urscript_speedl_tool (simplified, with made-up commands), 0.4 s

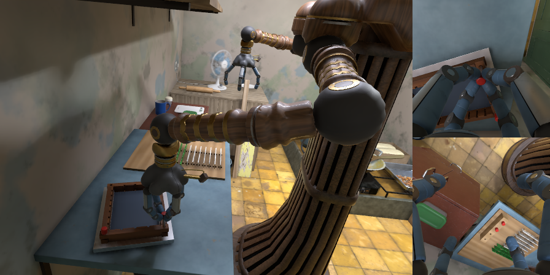R 240 368 1547, 0 100 0, -22 0 -97, 157, tips 0 -89 179, 89 0 179, 0 88 179, -88 0 179. L -81 561 620, 0 100 0, 66 0 -75, 12, tips 0 15 179, 15 0 178, 0 -17 179, -16 0 179. Base. Camera 665, 4 43 90, 100 -8 0

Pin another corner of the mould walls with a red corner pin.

right: speedl(in_tool([0.000, 0.000, 0.000, 0.00, 0.00, 0.00]), a=5)
right: rq_move(49)
right: set_thumb([0.000, 0.000, 0.000])
right: set_index([0.000, 0.000, 0.000])
right: set_middle([0.000, 0.000, 0.000])
right: set_ring([0.000, 0.000, 0.000])
left: speedl(in_tool([0.002, -0.001, 0.022, 0.00, 0.00, 0.00]), a=5)
left: rq_move(255)
left: set_thumb([0.000, 0.000, 0.000])
left: set_index([0.000, 0.000, 0.000])
left: set_middle([0.000, 0.000, 0.000])
left: set_ring([0.000, 0.000, 0.000])
set_base([0.000, 0.000, 0.000])
